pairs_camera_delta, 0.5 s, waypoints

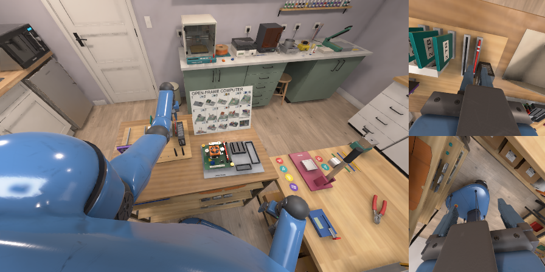R 318 384 649, 0 62 79, 82 45 -36, 94. L -207 -122 930, 0 62 78, 98 -14 11, 19. Base. Head 20 52. Camera 1624, 0 -61 -79

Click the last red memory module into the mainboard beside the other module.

R: position x=+0 y=+0 z=+0 | L: position x=-2 y=+41 z=+56 rotation rx=+0.3 ry=-0.1 rz=+0.1 | base forward=+0 left=+0 turn_left=+0.0 | head pan=-0.1 tilt=+0.0
